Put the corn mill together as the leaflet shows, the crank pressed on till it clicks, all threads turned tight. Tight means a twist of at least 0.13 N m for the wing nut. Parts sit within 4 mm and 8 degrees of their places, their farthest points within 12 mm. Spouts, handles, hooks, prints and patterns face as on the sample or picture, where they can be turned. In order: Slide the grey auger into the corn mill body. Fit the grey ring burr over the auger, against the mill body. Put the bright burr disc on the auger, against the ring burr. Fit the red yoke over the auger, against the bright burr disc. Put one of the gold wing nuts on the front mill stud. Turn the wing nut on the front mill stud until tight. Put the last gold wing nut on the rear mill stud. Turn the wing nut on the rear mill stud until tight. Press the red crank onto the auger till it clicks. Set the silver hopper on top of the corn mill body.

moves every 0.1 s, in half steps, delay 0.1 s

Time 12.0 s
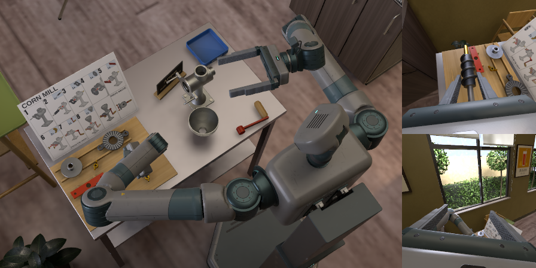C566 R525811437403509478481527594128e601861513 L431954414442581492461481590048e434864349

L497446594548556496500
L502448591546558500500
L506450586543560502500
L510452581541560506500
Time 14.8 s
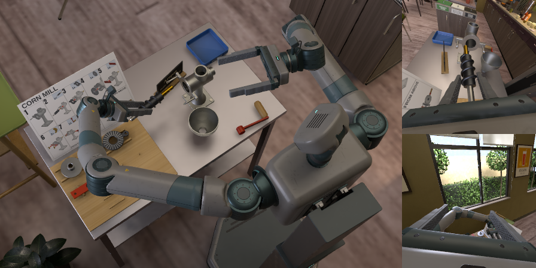C566 R525811437403509478481527594128e601861513 L464938477573563527557466425048e437861385

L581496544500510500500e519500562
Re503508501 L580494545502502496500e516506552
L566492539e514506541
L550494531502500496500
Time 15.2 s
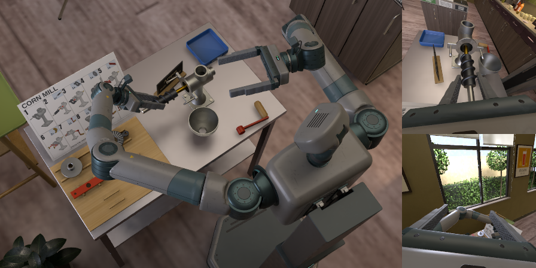C566 R525811437403509478481527594128e601861513 L477938485573565521553466422048e440860393

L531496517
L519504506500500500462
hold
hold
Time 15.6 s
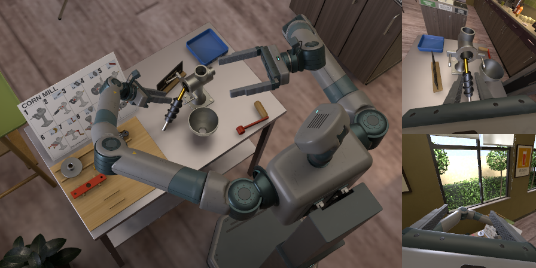C566 R526811437403509478481527594128e601861513 L482938488574564522552466422020e440861395

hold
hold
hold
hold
